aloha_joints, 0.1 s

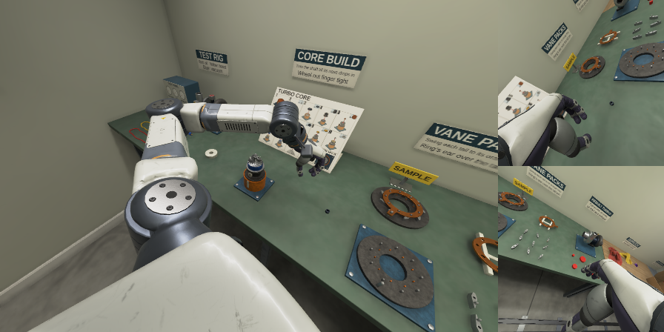R joints -43 72 88 114 90 -98 7, 342 -523 1176, 0 0 -100, 100 0 0, 96, tips 15 -12 123, 21 106 124, 4 106 125, -13 107 122, -28 104 102. L joints 76 81 -72 127 74 -61 29, 472 292 1023, 0 0 -100, -94 35 0, 27, tips 15 -26 124, 24 -68 125, 6 -68 125, -10 -40 66, -21 -39 59. Torso joints 706. Base. Head 57 43. Camera 95 69 1422, 40 61 -69, 84 -54 0
[1.322, 1.409, -1.263, 2.210, 1.287, -1.064, 0.500, 0.28, 0.015, -0.026, 0.124, 0.024, -0.068, 0.125, 0.006, -0.068, 0.125, -0.010, -0.040, 0.066, -0.021, -0.039, 0.059, -0.747, 1.260, 1.534, 1.998, 1.575, -1.715, 0.116, 1.00, 0.015, -0.012, 0.123, 0.021, 0.106, 0.124, 0.004, 0.106, 0.125, -0.013, 0.107, 0.122, -0.028, 0.104, 0.102, 0.706, 0.000, 0.000, 0.000, 0.995, 0.756]

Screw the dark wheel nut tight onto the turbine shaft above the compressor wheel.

[1.374, 1.242, -1.388, 2.196, 1.080, -1.113, 0.784, 0.29, 0.015, -0.026, 0.124, 0.024, -0.068, 0.125, 0.006, -0.068, 0.125, -0.010, -0.040, 0.065, -0.021, -0.039, 0.059, -0.744, 1.269, 1.541, 1.990, 1.580, -1.724, 0.119, 1.00, 0.015, -0.012, 0.123, 0.021, 0.106, 0.124, 0.004, 0.106, 0.125, -0.013, 0.107, 0.122, -0.028, 0.104, 0.102, 0.701, 0.000, 0.000, 0.000, 0.993, 0.756]
